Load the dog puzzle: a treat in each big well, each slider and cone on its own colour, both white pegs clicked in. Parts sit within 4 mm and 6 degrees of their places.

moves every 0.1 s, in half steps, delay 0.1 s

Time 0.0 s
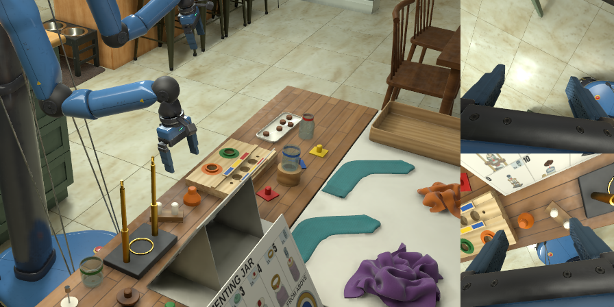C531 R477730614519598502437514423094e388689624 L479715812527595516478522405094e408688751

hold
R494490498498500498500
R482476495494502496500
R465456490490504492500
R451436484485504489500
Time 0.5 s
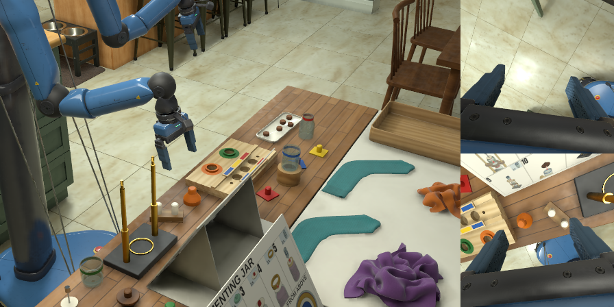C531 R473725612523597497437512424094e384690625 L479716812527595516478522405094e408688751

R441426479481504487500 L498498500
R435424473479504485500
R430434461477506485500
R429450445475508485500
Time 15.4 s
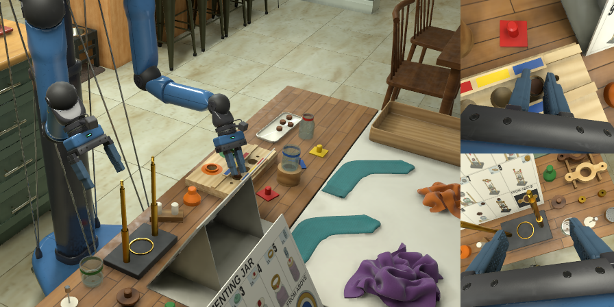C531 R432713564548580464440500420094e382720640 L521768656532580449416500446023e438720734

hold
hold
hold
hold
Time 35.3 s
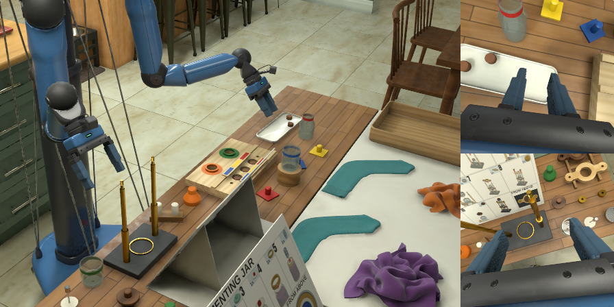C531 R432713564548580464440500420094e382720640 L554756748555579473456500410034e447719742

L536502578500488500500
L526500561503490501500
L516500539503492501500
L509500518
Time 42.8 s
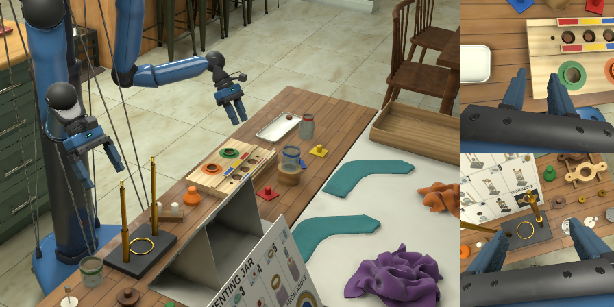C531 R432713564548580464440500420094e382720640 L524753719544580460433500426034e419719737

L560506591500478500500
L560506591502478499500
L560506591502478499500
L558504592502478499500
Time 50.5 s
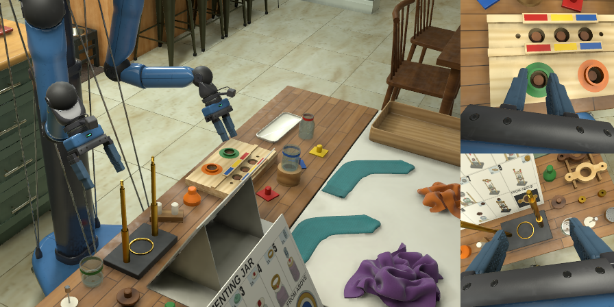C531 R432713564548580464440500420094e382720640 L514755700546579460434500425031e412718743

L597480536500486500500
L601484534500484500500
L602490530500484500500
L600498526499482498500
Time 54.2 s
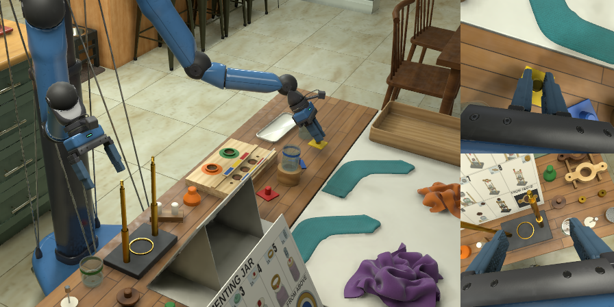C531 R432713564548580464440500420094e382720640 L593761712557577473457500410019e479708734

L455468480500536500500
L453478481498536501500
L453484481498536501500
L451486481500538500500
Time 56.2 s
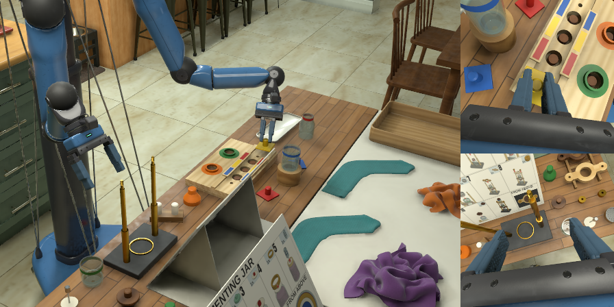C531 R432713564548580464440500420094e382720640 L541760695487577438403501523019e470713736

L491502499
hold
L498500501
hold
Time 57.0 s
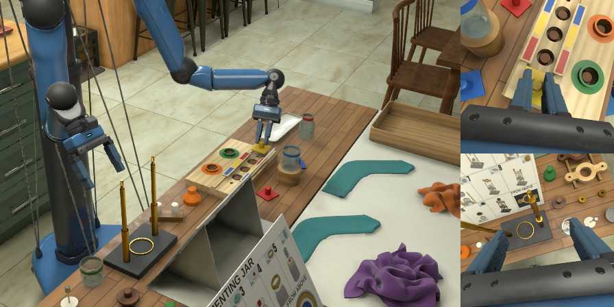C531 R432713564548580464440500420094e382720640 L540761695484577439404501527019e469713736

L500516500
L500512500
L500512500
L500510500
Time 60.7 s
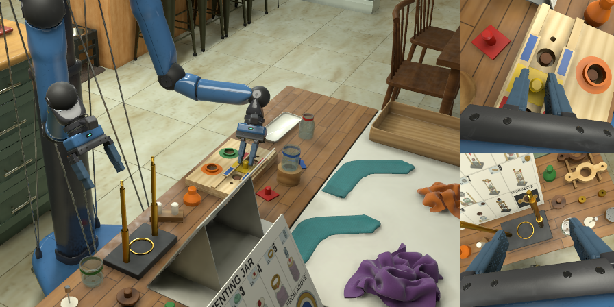C531 R432713564548580464440500420094e382720640 L525765669483578439404501528027e459716729

L508454523500494500500
L512446523500488500500
L513460508500478500500
L511478490501472502509
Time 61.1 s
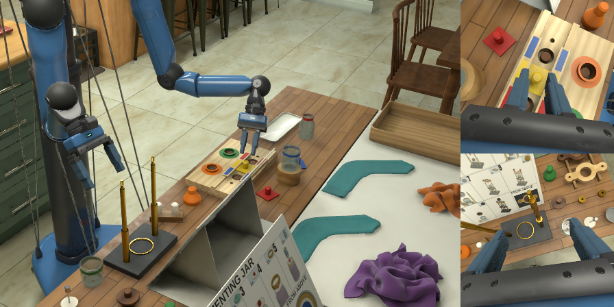C531 R432713564548580464440500420094e382720640 L527756673486578438403501523027e458717731

L509490478501468502500
L510494475500466500500
L512496473500466500500
L512496473500468500500
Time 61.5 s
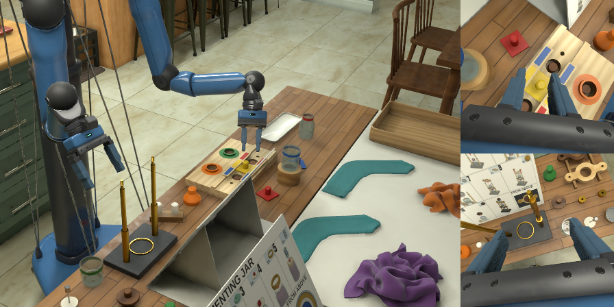C531 R432713564548580464440500420094e382720640 L530753669503578437400500496036e453718731

L511500471500468500500
L513500470500466500500
L513502472500466500500
L510504475500466500500
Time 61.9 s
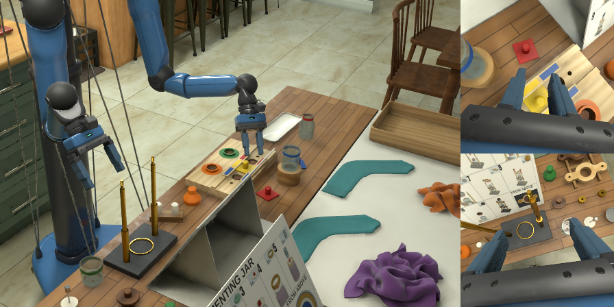C531 R432713564548580464440500420094e382720640 L533753662518578440404500471036e450719730

L508506476499466498500
L509508478499468498500
L509508482500470500500
L507506485500472500500
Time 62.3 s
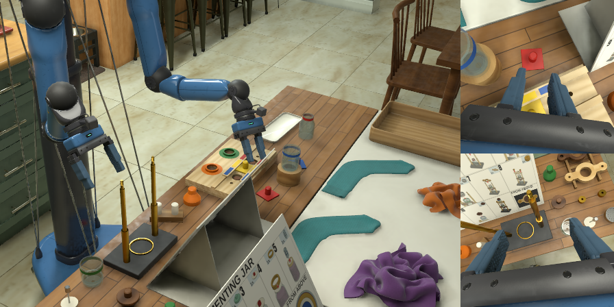C531 R432713564548580464440500420094e382720640 L535755657532578446413500450036e448719729

L506504487500480500500
L504504492500486500500
hold
L500500500
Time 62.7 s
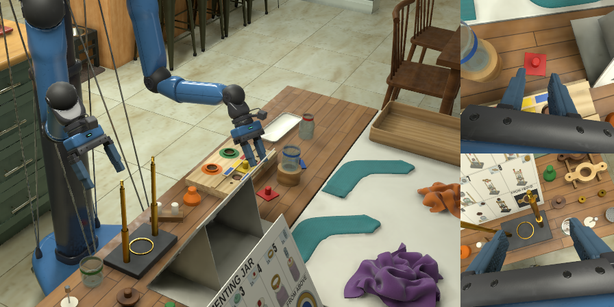C531 R432713564548580464440500420094e382720640 L536756654540578452423500436036e447719728

hold
hold
hold
L506510494500500500494
L514524485
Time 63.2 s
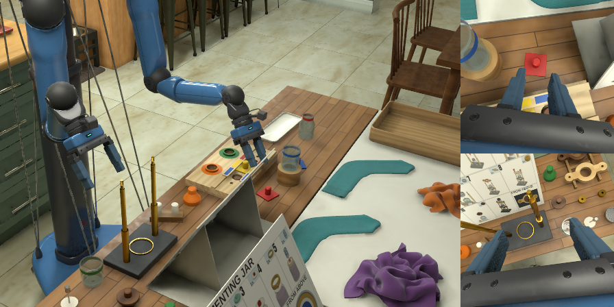C531 R432713564548580464440500420094e382720640 L537757654540578452423500436036e448719727

L521538476
L529546467
L530548464
L529546467
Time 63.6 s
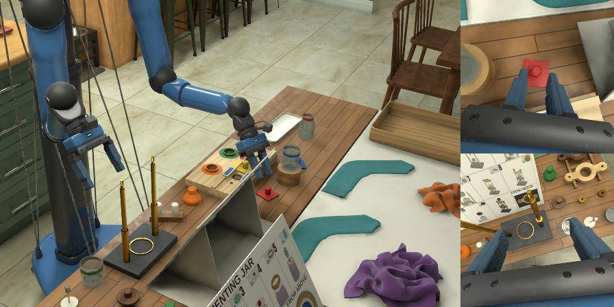C531 R432713564548580464440500420094e382720640 L542765648540578452423500436030e452717724

L519536476
L511524488
L503514497
L500506500500500500485
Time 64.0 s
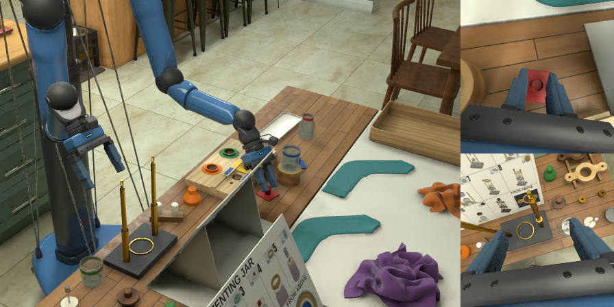C531 R432713564548580464440500420094e382720640 L546773644540578452423500436030e459715719

L500504500
hold
hold
hold
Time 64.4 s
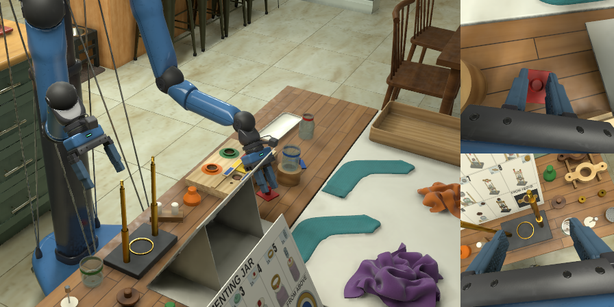C531 R432713564548580464440500420094e382720640 L546773643540578452423500436021e459715719

L498500501
hold
L500500500500500500494
L500500500
hold
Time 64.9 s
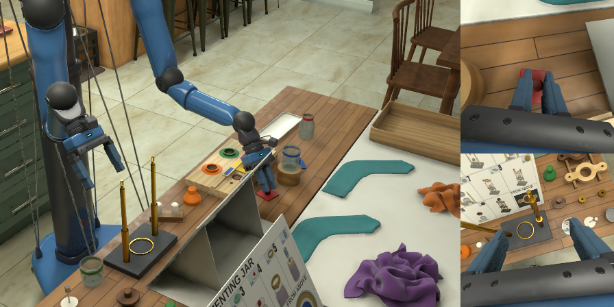C531 R432713564548580464440500420094e382720640 L546773643540578452423500436019e459715719

hold
L500482500
L499460503500502500500
L490440508500512500500
L482428515500522500500
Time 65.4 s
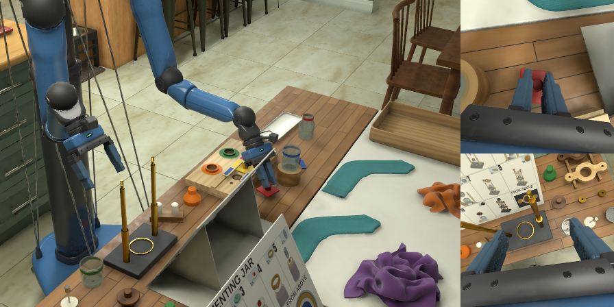C531 R432713564548580464440500420094e382720640 L545768644539578452422500437019e458715719

L477430525500530500500
L475442532501534502500
L477456538501536502500
L480466545500538500500
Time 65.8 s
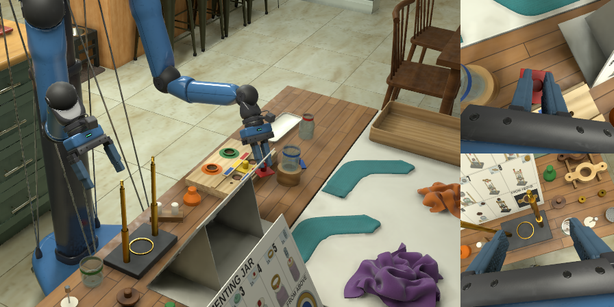C531 R432713564548580464440500420094e382720640 L539752651525578443408500460019e456716724

L482474551500538500500
L484480557500538500500
L487488560501536502500
L492494562501536502500
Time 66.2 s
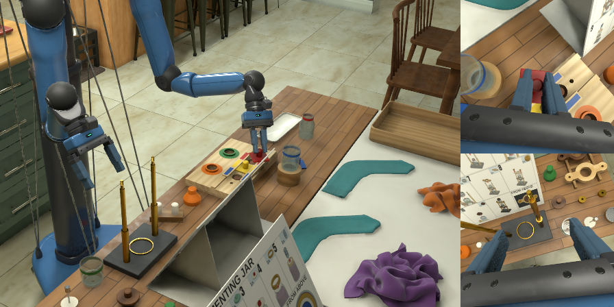C531 R432713564548580464440500420094e382720640 L536748663508578438401500487019e458717728

L497502563500538500500
L500510561500538500500
L505516562501536502500
L507522561501536502500
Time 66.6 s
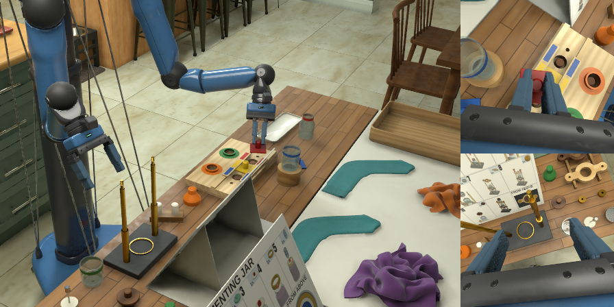C531 R432713564548580464440500420094e382720640 L536750677490578438401500515019e464715731

L508528559500536500500
L509532556500536500500
L510532552502534499500
L510532545502530499500
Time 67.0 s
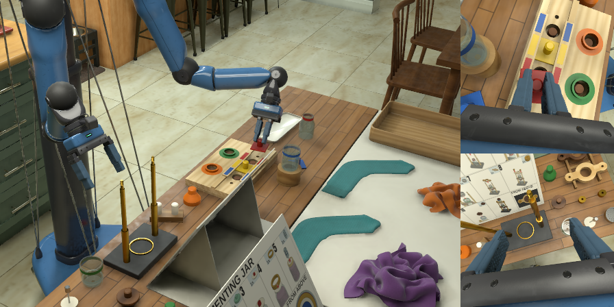C531 R432713564548580464440500420094e382720640 L538756688476578442408500539019e471712732

L506528534500524500500
L504518522500516500500
L502508512
hold
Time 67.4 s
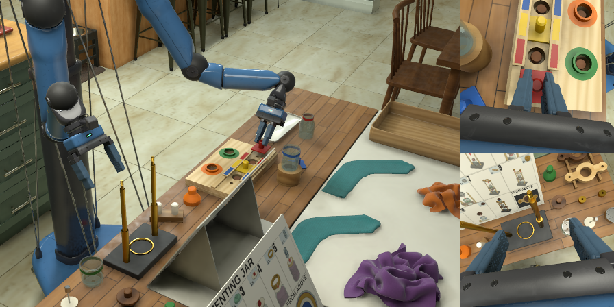C531 R432713564548580464440500420094e382720640 L539761695467578447415500553019e479708734

hold
hold
L499510498
L500522500
L500522500
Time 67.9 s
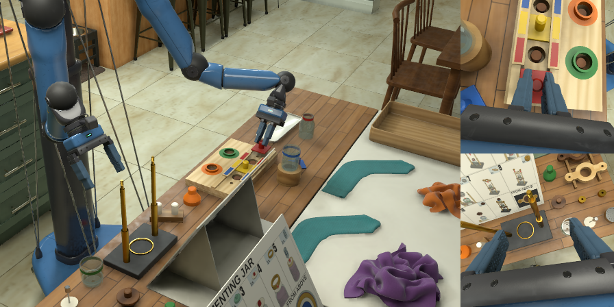C531 R432713564548580464440500420094e382720640 L539762695467578447415500553019e479708734

L502516499501500497500
L500510500
hold
L498500501500500500500
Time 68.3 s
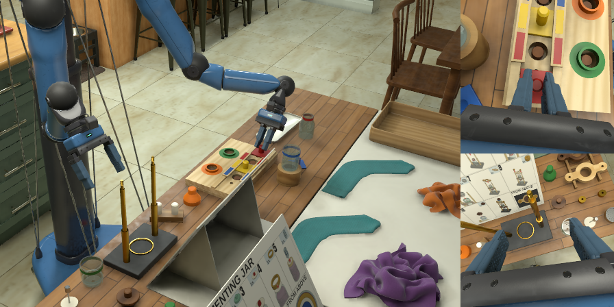C531 R432713564548580464440500420094e382720640 L539766695467578447415500553019e480708733

hold
L499502498
L494500489
L488500477
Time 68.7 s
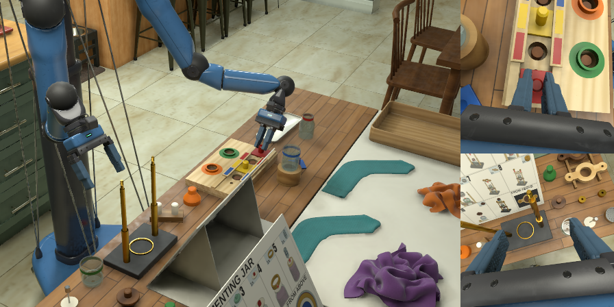C531 R432713564548580464440500420094e382720640 L539766695467578447415500553019e479708733

L482500466
L477500457
L476500455
L477502459
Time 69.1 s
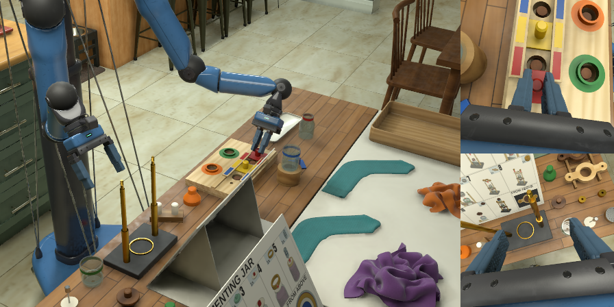C531 R432713564548580464440500420094e382720640 L534766687467578447415500553019e475710730

L484502472
L490502482
L495502491
hold
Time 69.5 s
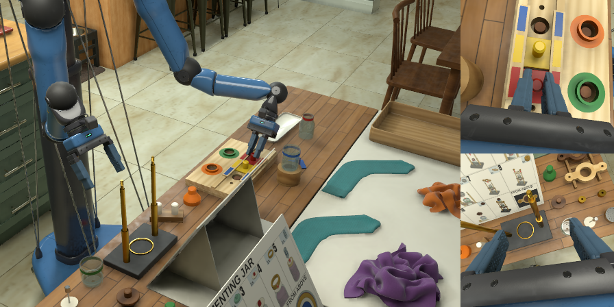C531 R432713564548580464440500420094e382720640 L531766681467578447415500553019e473711729

hold
L500502500500500500510
L500502500500500500508
hold
hold
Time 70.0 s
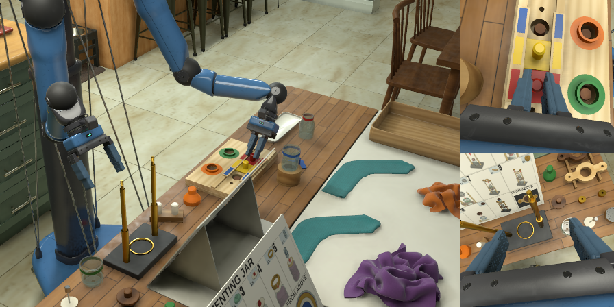C531 R432713564548580464440500420094e382720640 L531766681467578447415500553027e473711729

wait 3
L500498500
hold
hold
L505482509
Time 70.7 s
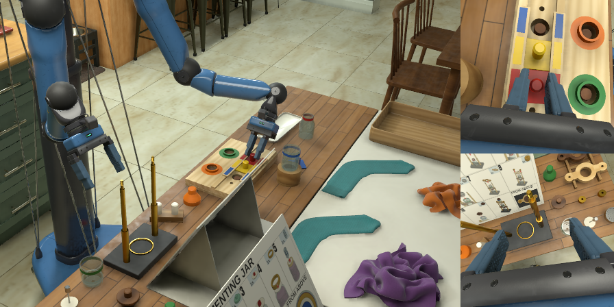C531 R432713564548580464440500420094e382720640 L531766681467578447415500553027e473711729

L513466519
L519454525500492500500
L524448527500482500500
L525462523500472500500
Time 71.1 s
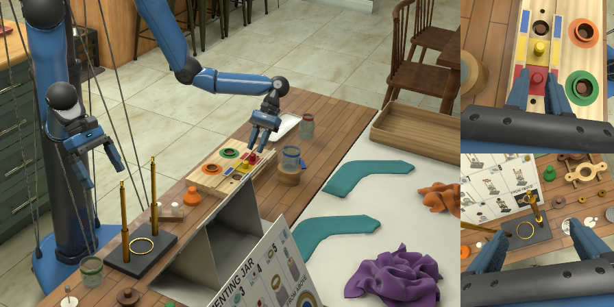C531 R432713564548580464440500420094e382720640 L534758685470578446413500549027e473711731

L524480513500466500500
L521492505500464500500
L521494505500462500509
L522496507498462501500
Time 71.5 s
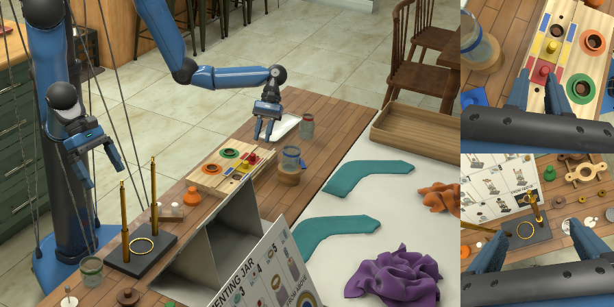C531 R432713564548580464440500420094e382720640 L540754688485579440403500525027e469713733

L522498507498464501500
L524498508500464500500
L525498510500464500500
L527498512500464500500
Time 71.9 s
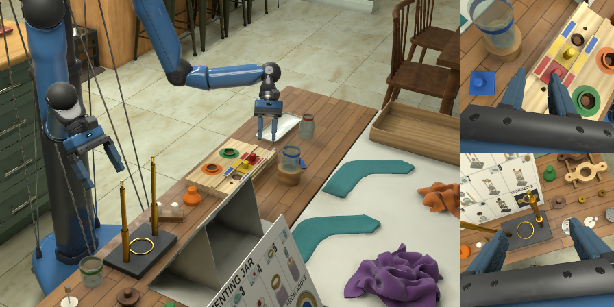C531 R432713564548580464440500420094e382720640 L545753690502578438400500496036e464715735

L527500512500462500500
L527500512501462497500
L526502512501464497500
L525502510500464500500
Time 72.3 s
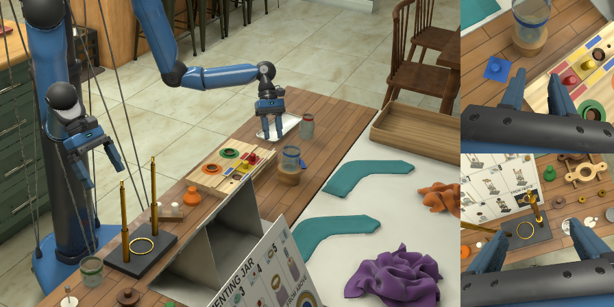C531 R432713564548580464440500420094e382720640 L551753692520578441405500468036e460716735

L523502511500464500500
L523504511500462500500
L521504512500462500500
L521504512499464498500
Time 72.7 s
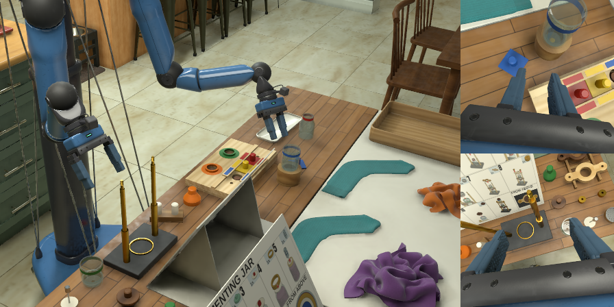C531 R432713564548580464440500420094e382720640 L556754695534578448416500445036e457717735

L519506512499464498500
L517506511500466500500
L516504509500470500500
L513504508500476500500
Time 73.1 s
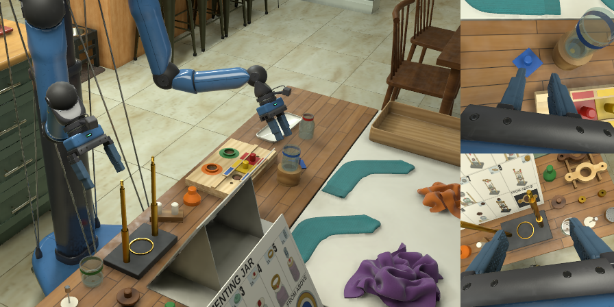C531 R432713564548580464440500420094e382720640 L561755697548578460436500423036e454718734

L508504506500482500500
hold
hold
hold
